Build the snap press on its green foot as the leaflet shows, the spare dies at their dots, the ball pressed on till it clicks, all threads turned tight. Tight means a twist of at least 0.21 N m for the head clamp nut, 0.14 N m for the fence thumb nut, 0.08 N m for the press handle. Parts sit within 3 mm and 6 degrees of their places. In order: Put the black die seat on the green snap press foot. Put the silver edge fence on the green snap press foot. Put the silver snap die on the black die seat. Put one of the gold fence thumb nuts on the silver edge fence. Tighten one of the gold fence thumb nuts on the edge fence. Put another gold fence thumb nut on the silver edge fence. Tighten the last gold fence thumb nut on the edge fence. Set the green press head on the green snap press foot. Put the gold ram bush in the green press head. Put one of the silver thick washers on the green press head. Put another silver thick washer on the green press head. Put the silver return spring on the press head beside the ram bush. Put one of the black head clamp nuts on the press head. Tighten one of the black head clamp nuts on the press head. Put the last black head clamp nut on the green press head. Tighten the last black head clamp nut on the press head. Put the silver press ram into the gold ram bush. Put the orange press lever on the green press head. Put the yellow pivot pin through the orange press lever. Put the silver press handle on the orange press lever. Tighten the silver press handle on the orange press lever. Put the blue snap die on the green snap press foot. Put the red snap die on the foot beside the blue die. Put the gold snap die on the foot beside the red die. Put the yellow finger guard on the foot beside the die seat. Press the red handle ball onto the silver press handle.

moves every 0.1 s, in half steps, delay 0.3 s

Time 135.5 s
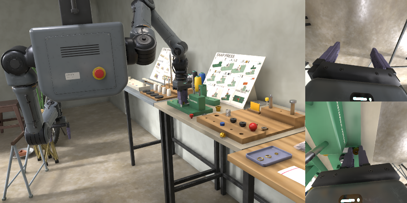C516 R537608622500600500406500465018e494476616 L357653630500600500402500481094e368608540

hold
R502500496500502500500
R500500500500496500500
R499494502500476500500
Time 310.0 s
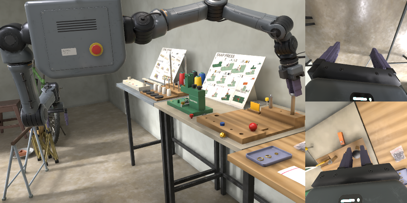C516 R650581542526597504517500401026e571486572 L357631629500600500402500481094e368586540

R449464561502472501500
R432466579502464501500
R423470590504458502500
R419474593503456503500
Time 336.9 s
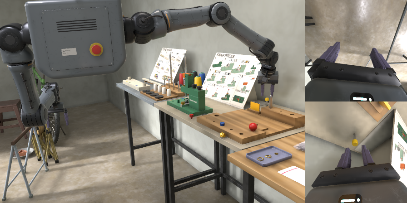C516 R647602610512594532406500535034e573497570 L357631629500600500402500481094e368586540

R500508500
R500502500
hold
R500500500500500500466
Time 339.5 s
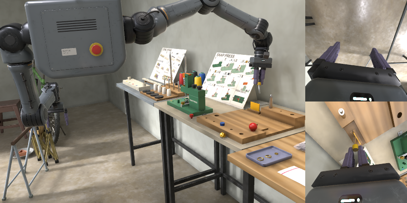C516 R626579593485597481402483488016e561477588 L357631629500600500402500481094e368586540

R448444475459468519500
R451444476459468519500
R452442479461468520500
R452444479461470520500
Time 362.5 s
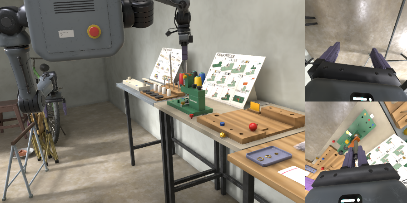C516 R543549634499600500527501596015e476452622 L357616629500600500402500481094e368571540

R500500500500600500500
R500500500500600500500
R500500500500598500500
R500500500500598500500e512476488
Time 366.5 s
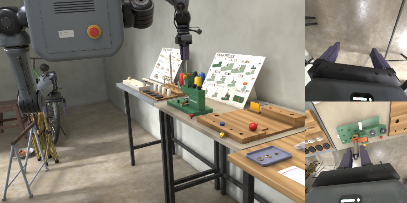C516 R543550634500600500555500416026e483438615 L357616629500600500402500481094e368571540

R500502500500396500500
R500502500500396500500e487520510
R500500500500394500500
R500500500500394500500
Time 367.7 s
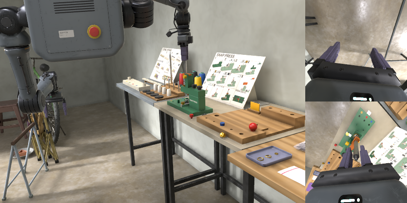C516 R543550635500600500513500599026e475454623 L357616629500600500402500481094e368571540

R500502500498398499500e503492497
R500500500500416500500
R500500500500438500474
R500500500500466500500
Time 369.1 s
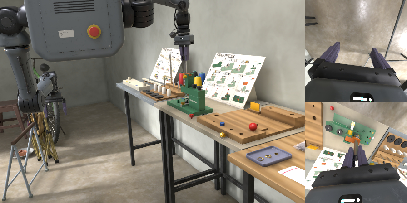C516 R543550634500600500423500563015e474456623 L357616629500600500402500481094e368571540

R500500500500602500500
R501500498502604501500e513474490
R501500498502604501500
R500500500500604500500
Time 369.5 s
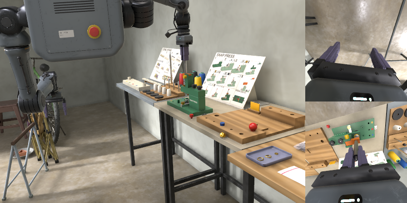C516 R543550635501600500480500598015e475452622 L357616629500600500402500481094e368571540

R498500499499604502500e511476490
R498500499502604501500
R500500500500604500500
R500500500500600500500e516476488
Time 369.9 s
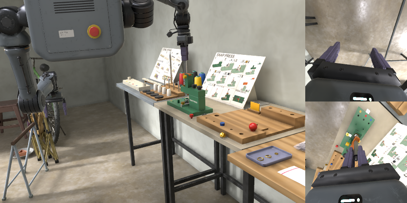C516 R543550634501600500557500582015e478447620 L357616629500600500402500481094e368571540

R500500500502576501500
R498500499502548501500
R498500499500536500500
R500500500500534500500
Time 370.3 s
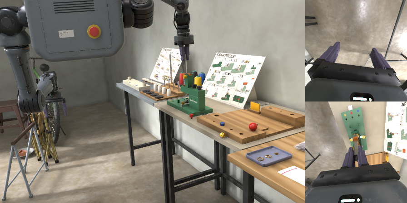C516 R543550634500600500597500525015e480442617 L357616629500600500402500481094e368571540

R500500500502534501500
R500500500502540501500
R500500500500564500500
R500500500500590500500e517476486
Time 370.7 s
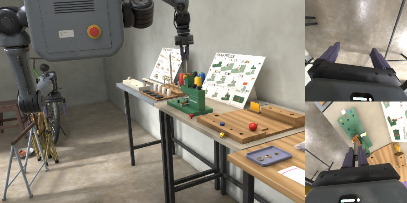C516 R543550634501600500600499497015e481441617 L357616629500600500402500481094e368571540

R500500500502602501500
R498500499502600501500
R498500499500574500500
R500500500500548500500
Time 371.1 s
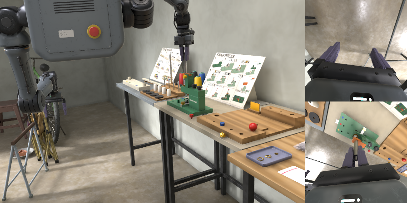C516 R543551634500600500579499439015e484437614 L357616629500600500402500481094e368571540

R500500500500538500500
R500500500500534500500
R500500500500534500500
R500500500500540500500e513488490
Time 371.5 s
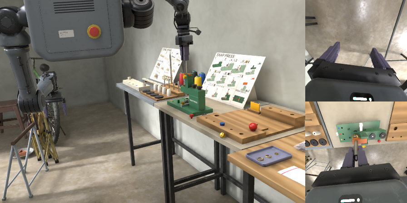C516 R543551634501600500544500410015e486434613 L357616629500600500402500481094e368571540

R500500500500564500500
R500500500500590500500
R498500499500602500500
R498500499500604500500
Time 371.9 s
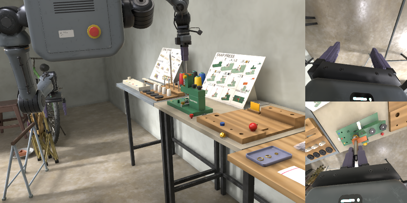C516 R543551634500600499509499400015e488432611 L357616629500600500402500481094e368571540

R500500500500604500500e529478480
R500500500500604500500
R500500500500604500500
R500500500500600500500
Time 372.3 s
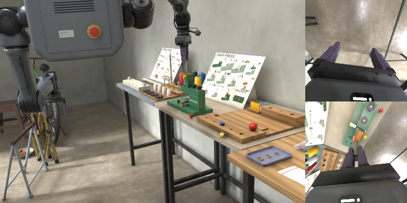C516 R543551634501600500435500424015e493428607 L357616629500600500402500481094e368571540

R500500500500584500500
R498500499500562500511
R498500499500534500500
hold
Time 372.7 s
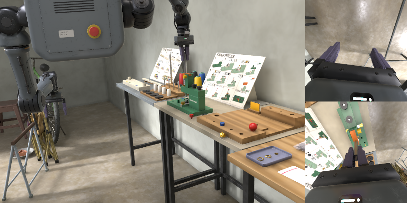C516 R543551634500600500401500488015e499425603 L357616629500600500402500481094e368571540

R500500500499502502500
R502500501499496502500
R502498501500474500500
R500500500500450500500
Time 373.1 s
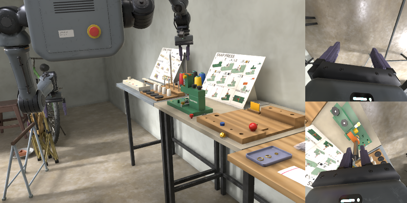C516 R543551634500600500400500503026e499424603 L357616629500600500402500481094e368571540

R498500499500424500500e484508511
R500500500500404500500
R502500501500398500500
R500500500500396500500
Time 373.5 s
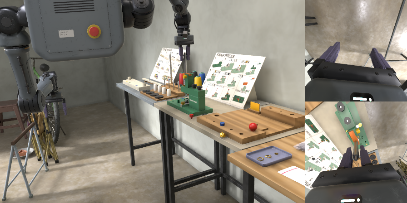C516 R543551634500600499406500467026e497425604 L357616629500600500402500481094e368571540

R500500500500396500500
R500500500499396502500e481516513
R500500500499396502500
R500500500500396500500
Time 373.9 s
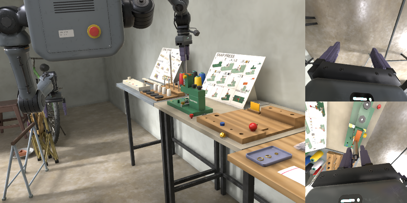C516 R543551634500600499458500409026e491429609 L357616629500600500402500481094e368571540

R500500500502396501500
R500500500500396500500e485518515
R500500500500396500500
R500500500499394502500
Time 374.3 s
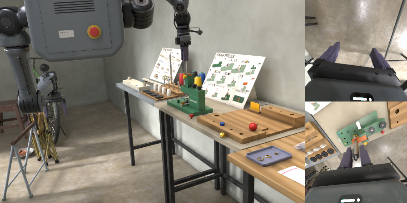C516 R543551634500600500537500407026e487434612 L357616629500600500402500481094e368571540

R500500500499394502500
R500500500500396500500e484520511
R500500500500396500500
R501500498500396500500
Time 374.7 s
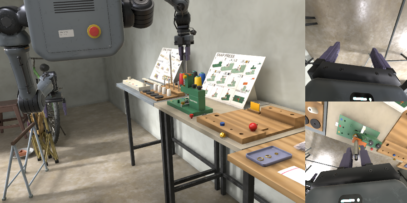C516 R543550634500600499593500463026e483439616 L357616629500600500402500481094e368571540

R500500500500396500500
R500500500499396502500e491518509
R500500500499396502500
R500500500499396502500
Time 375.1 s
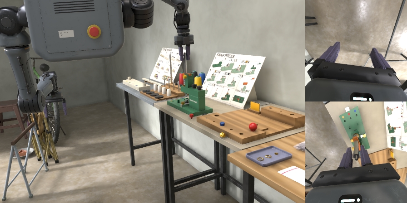C516 R543550634501600499591500542026e479444618 L357616629500600500402500481094e368571540

R500500500500396500500
R500500500502396501500e494518508
R500500500499396502500
R500500500500396500500
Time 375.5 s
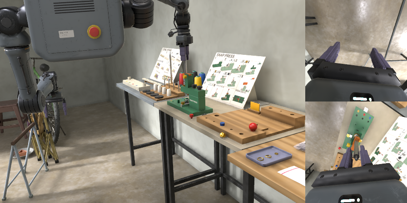C516 R543550634501600499533500594026e476449621 L357616629500600500402500481094e368571540

R500500500500396500500e492520508
R500500500499400502500
R503500499500416500500
R500500500500438500474
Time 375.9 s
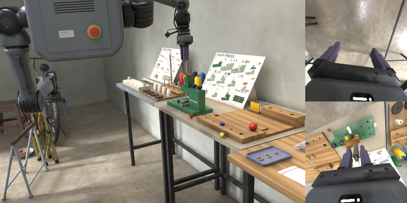C516 R543550634500600500454500589026e475454622 L357616629500600500402500481094e368571540

R498500499500466500500
hold
hold
hold
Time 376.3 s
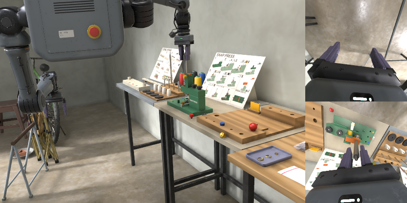C516 R543550634500600500418500557026e474457624 L357616629500600500402500481094e368571540

hold
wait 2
R500500500500524500500
R500500500500552500500e507484494
R500500500500578500500
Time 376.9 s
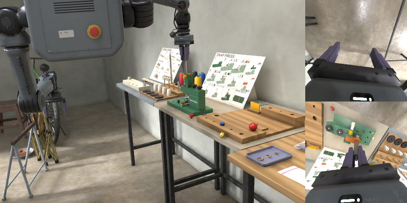C516 R543550634500600500418500557015e474457624 L357616629500600500402500481094e368571540

R500500500500596500500
R500500500500602500500e510476491
R500500500500604500500
R501500498500604500500
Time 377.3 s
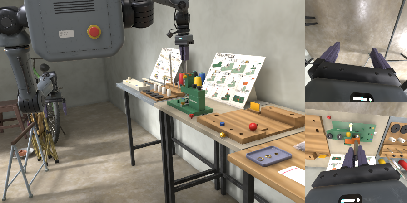C516 R543550634500600500452500588015e475453622 L357616629500600500402500481094e368571540

R501500498500604500500e513476490
R500500500500604500500
R500500500500604500500
R501500498500604500500e514476489
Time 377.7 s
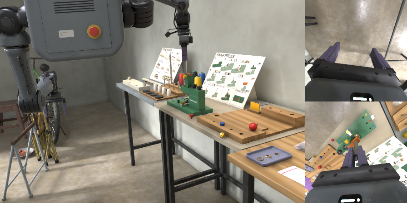C516 R543550634500600500530500595015e477448620 L357616629500600500402500481094e368571540

R501500498500606500500
R501500498500604500500
R498500499500604500500e517476486
R498502499500604500500
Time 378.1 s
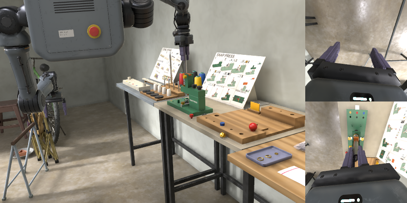C516 R543550635500600500590500544015e480443618 L357616629500600500402500481094e368571540

R498502499500604500500
R498500499500606500500
R498500499500606500500e523476484
R498500499499604502500
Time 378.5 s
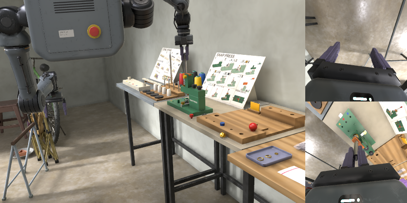C516 R543550635500600500594499465015e483438615 L357616629500600500402500481094e368571540

R498500499499604502500
R498500499500604500500
R498500499500604500500e526478481
R500500500500604500500
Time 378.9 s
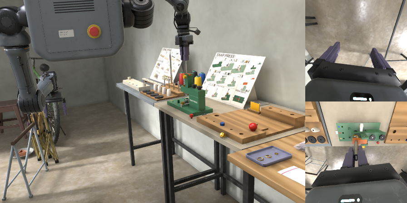C516 R543550635500600499539499408015e487433612 L357616629500600500402500481094e368571540

R500500500500604500500
R500500500500604500500
R500500500500604500500
R500500500500606500500e531482479
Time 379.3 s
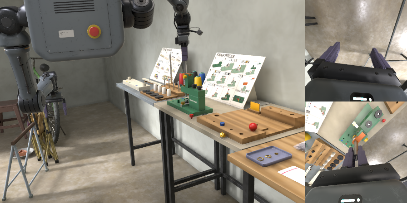C516 R543550634500600499470499405015e491430609 L357616629500600500402500481094e368571540

R499500502500602500500
R499500502500584500500
R500500500500562500511
R500500500500534500500
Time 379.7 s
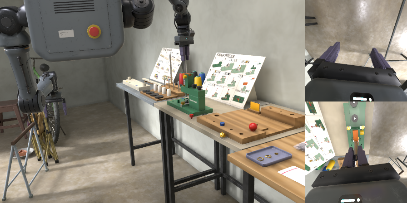C516 R543551634500600499406500465015e498425604 L357616629500600500402500481094e368571540

hold
hold
R500500500500500500500
hold
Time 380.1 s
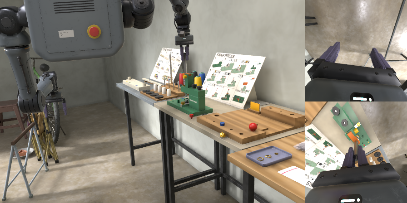C516 R543551634500600499400500503015e500424602 L357616629500600500402500481094e368571540

R500500500500496500500
R500500500500474500500
R500500500500450500500
R500500500500424500500
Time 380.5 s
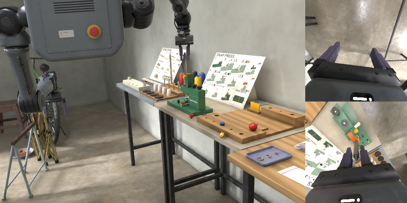C516 R543551634500600499400500503026e500424603 L357616629500600500402500481094e368571540

R500500500500404500500e480512515
R500500500501398503500
R500500500499396502500
R500500500500396500500
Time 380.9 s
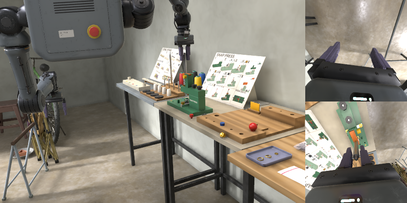C516 R543551634500600499409500458026e496426605 L357616629500600500402500481094e368571540

R499500502502396501500
R500500500502396501500
R500500500500396500500e481518513
R500502500500396500500
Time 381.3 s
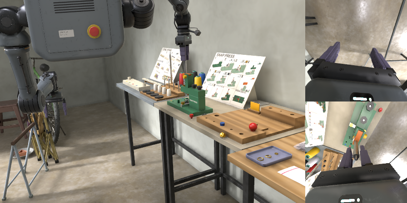C516 R543550634500600499467499405026e490430610 L357616629500600500402500481094e368571540

R500500500500394500500
R500500500499396502500
R500500500499396502500e487520514
R501500498500396500500
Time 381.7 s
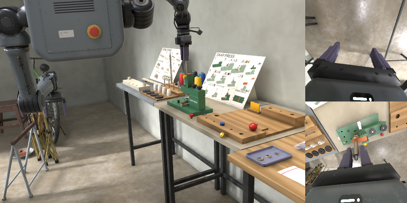C516 R543551635500600500546500411026e485435613 L357616629500600500402500481094e368571540

R500500500502396501500
R500500500501396503500e488520512
R502500501500396500500
R500500500500394500500
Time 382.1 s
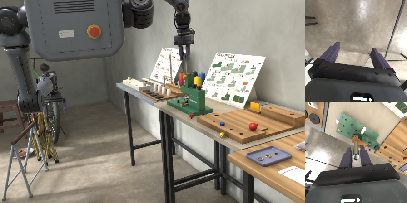C516 R543550634500600499596500472026e482440616 L357616629500600500402500481094e368571540

R500500500499394502500e491520511
R500500500499396502500
R500500500502396501500
R500500500502396501500e491520509
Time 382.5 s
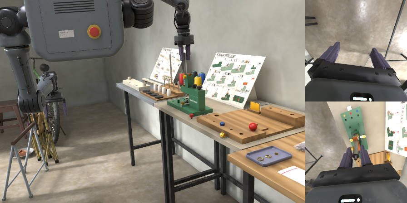C516 R543550634500600499586500551026e479445619 L357616629500600500402500481094e368571540

R500500500499396502500
R500500500500396500500
R500500500500396500500e492520508
R500500500500396500500
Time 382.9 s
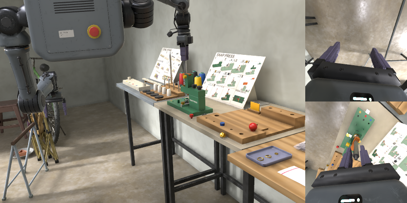C516 R543550635500600500523500597026e477450621 L357616629500600500402500481094e368571540

R500500500499398502500
R501500498499416502500
R500502500500438500474e499506502
R500500500500466500500
